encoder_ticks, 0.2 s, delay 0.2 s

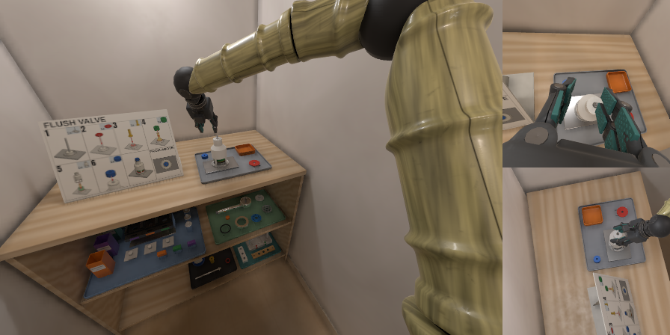R joints 139 6 54 88 102 58 79, 848 120 211, 63 -5 -78, -9 -100 -1, 47. Torso joints 402. Base. Camera 139 -7 451, 84 -7 -54, -8 -100 0
3628,2115,2657,3049,3213,2711,2951,47,402,0,0,2048

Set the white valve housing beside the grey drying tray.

3688,2121,2600,3183,3073,2649,3122,47,402,0,0,2048
